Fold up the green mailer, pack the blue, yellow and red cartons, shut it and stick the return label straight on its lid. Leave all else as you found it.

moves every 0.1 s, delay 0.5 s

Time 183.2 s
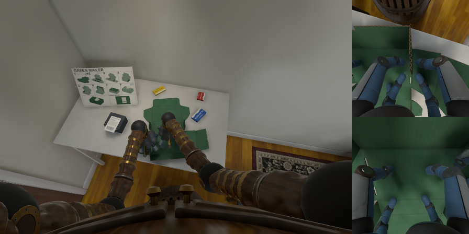C561 R492782367499600500425500566109t500432679i569501678m503560678r429501678e539671284 L461777354509600500435506424045t500533679i532500679m500468679r468501679e444677255

R503492492i497498502r495492496 L496467522502500500500
R503493490r493495496 L496474537502500500500
R502497488i500501500r497500499 L497482548502500501500
R502500486 L496485554503500501500
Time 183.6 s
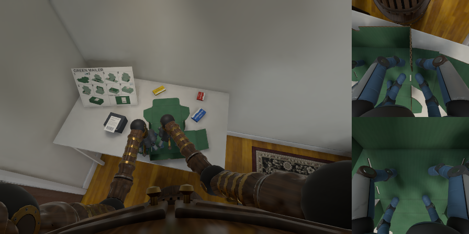C561 R493782366502600503424500566101t500440677i570501677m503560679r434504682e540672281 L460770353509600500435506424045t500533679i532500679m500468679r468500679e444677252

R502501487 L496488553503500500500
R501502490r501501501 L498503541503500500500
R501505492 L501521527
R501507496 L503531513
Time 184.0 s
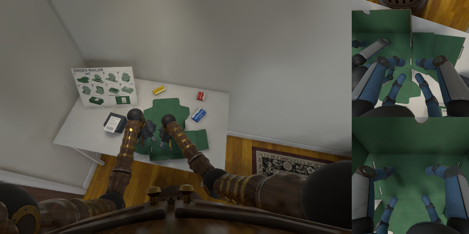C561 R494779362500600500424500565108t500433679i567500679m503560679r432497678e543673277 L458759369508600503435508425045t500533679i532500679m500468679r468500679e443676263

R501509498 L503533505
R500511499 L503527500
R501516498r500502500 L502517498
R502517498i501502501r501504501 L501508499
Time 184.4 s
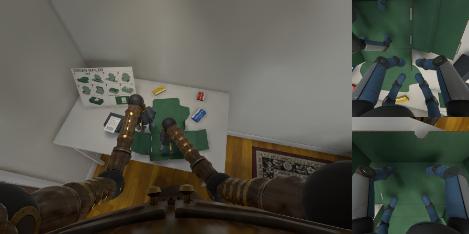C561 R494781357500600500424500565108t500433679i567500679m503560679r432499679e546674273 L457761387508599506435510425045t500533679i532500679m500468679r468500679e441672280

Rt500501500i502504501r501507502 L501503500501500500500
Rt500502500i502506502r502509502
Rt500503500i503508503r502511503 L500501500
Ri501509503r502513503 Lt500490500i490500500m500510500r510500500
